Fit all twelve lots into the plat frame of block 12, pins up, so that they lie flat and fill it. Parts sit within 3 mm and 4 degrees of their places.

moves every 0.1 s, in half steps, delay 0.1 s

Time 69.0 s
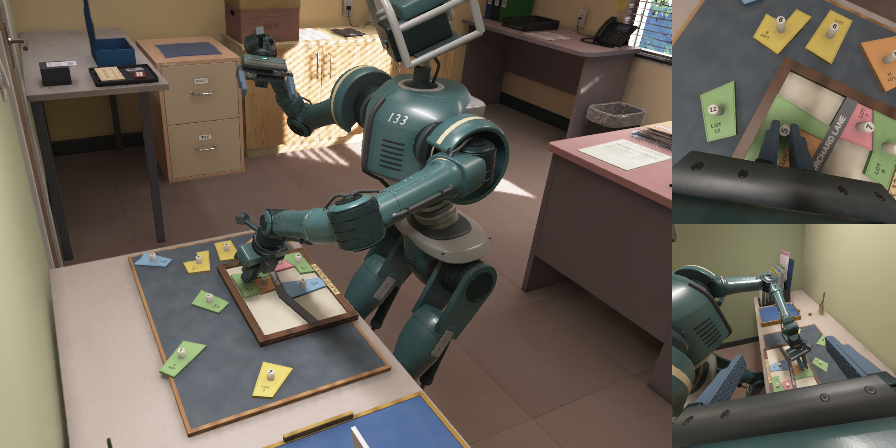C528 R463597597522535409405485471110e480640678 L457695541465588532575506565014e515614468

L497508499504500491500
hold
hold
L500502500500500500510
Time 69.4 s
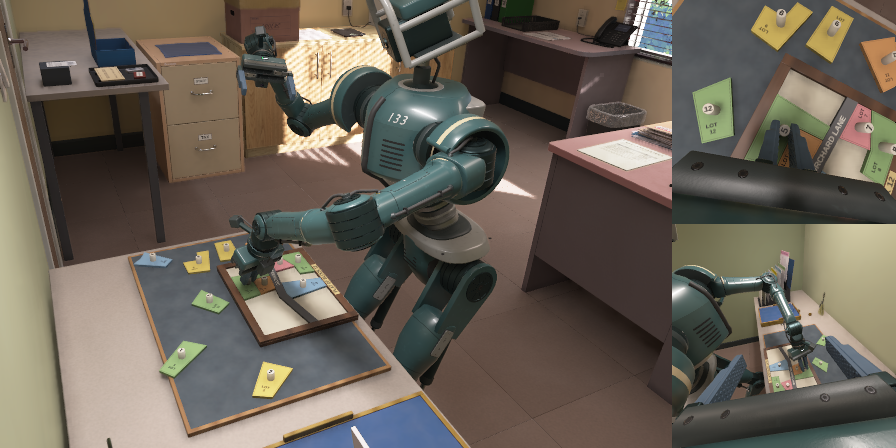C528 R463597597522535409405485471110e480640678 L456697541471589534576500565014e514615469

hold
hold
hold
hold
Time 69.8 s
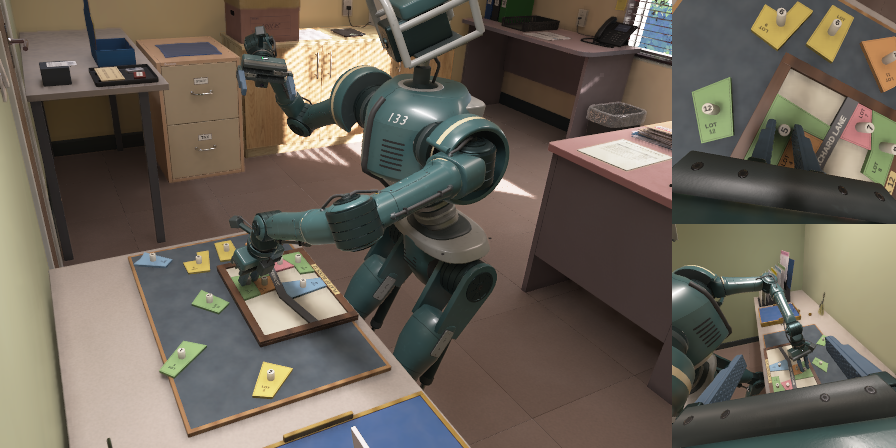C528 R463597597522535409405485471110e480640678 L456697541471589534576500565024e514615469

hold
L500486500
L499472498e502478495
L501468493e506476490
L506470481500502500510e511476486
